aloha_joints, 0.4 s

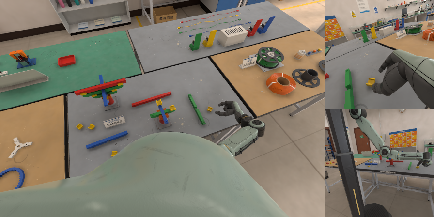R joints 48 26 59 57 -73 -24, 621 -273 61, 24 70 -68, 94 -33 0, 27, tips 19 24 149, 20 88 150, 8 53 90, -13 48 80. Torso joints 726. Base. Head 10 60. Camera 96 12 870, 49 9 -87, 17 -98 0
[0.838, 0.446, 1.033, 1.002, -1.276, -0.423, 0.24, 0.019, 0.024, 0.149, 0.020, 0.088, 0.150, 0.008, 0.053, 0.090, -0.013, 0.048, 0.080, 0.726, 0.000, 0.000, 0.000, 0.174, 1.045]

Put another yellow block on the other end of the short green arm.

[0.827, 0.442, 1.024, 1.003, -1.259, -0.429, 0.23, 0.019, 0.024, 0.149, 0.019, 0.088, 0.150, 0.008, 0.053, 0.090, -0.013, 0.049, 0.079, 0.726, 0.000, 0.000, 0.000, 0.174, 1.045]
